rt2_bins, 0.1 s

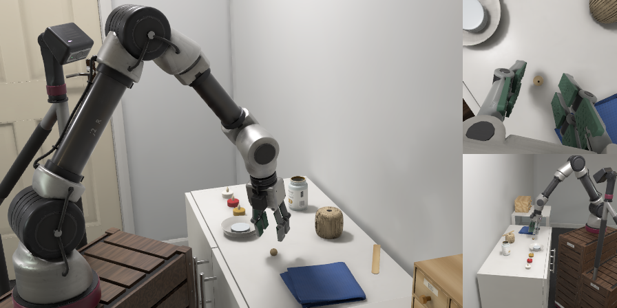R 528 396 879, 0 26 -96, 100 1 0, 48. Camera 1174 -841 1571, -49 80 -33, 86 51 -4

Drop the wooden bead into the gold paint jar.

0 129 131 117 129 127 126 168
